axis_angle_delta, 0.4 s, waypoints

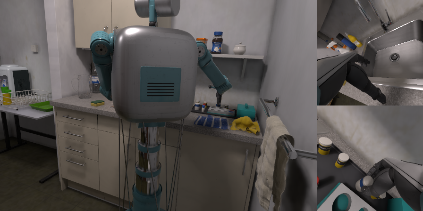R 418 -671 354, 0 0 -100, 80 -60 0, 32, tips 15 22 125, 21 69 125, 4 69 126. L 408 -39 436, 0 0 -100, -100 0 0, 96, tips 15 12 123, 21 -106 124, 4 -106 125. Base. Camera -947 229 706, 93 -27 -25, -26 -96 5

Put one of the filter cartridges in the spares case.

right position: -2.5 0.4 3.4; rotation: -0.12 -0.01 -0.99 0.5; gripper: 1.8; thumb: 0.0 0.9 -0.2; index: 0.0 -0.5 -0.1; middle: 0.0 -0.4 -0.1
left position: 0.0 0.0 0.0
base: 0.0 0.0 0.0
